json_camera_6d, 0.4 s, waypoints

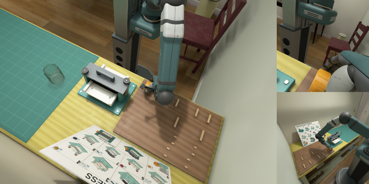R 54 -31 851, -45 23 86, 46 -77 44, 57, tips 15 12 125, 21 84 125, 4 84 125. Base. Camera 790, 9 -45 -89
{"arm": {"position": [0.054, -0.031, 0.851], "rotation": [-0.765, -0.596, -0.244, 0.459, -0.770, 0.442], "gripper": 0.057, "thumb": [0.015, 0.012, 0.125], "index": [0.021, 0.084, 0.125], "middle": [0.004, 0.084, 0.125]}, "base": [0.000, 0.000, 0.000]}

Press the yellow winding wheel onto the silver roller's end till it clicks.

{"arm": {"position": [0.062, -0.065, 0.781], "rotation": [-0.742, -0.628, -0.236, 0.480, -0.742, 0.467], "gripper": 0.042, "thumb": [0.017, 0.042, 0.119], "index": [0.020, 0.063, 0.122], "middle": [0.004, 0.072, 0.124]}, "base": [0.000, 0.000, 0.000]}
